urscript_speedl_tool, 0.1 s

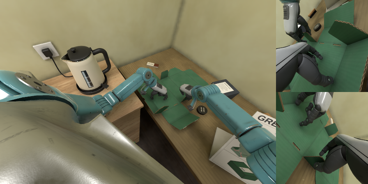R 296 566 391, 30 94 15, -45 0 89, 14, tips 15 26 124, 15 68 125, 7 43 74. L 133 600 395, -2 100 -1, -100 -2 5, 41, tips 14 -9 124, 16 -87 125, 6 -43 74. Base. Head 38 53. Camera 617, 0 80 60, 100 0 0

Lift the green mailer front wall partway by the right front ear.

speedl(in_tool([0.000, 0.000, 0.000, 0.00, 0.00, 0.00]), a=5) # right
rq_move(217) # right
set_thumb([0.000, 0.000, 0.000]) # right
set_index([0.000, 0.000, 0.000]) # right
set_middle([0.000, 0.000, 0.000]) # right
speedl(in_tool([-0.021, -0.029, -0.012, 0.00, -0.01, 0.04]), a=5) # left
rq_move(90) # left
set_thumb([0.001, 0.076, -0.009]) # left
set_index([-0.001, -0.070, -0.005]) # left
set_middle([0.000, 0.000, 0.000]) # left
set_base([0.000, 0.000, 0.00])
set_head([0.00, 0.00])
